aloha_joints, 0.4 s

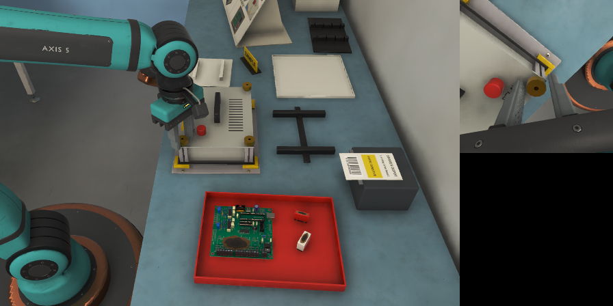R joints -26 -20 127 0 73 -122, 403 164 73, 0 0 -100, -54 -84 0, 32. Camera 582 -466 671, -8 70 -70, 99 11 0
[-0.447, -0.349, 2.209, -0.001, 1.278, -2.127, 0.29]

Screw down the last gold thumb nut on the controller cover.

[-0.448, -0.347, 2.208, 0.000, 1.279, -2.831, 0.29]
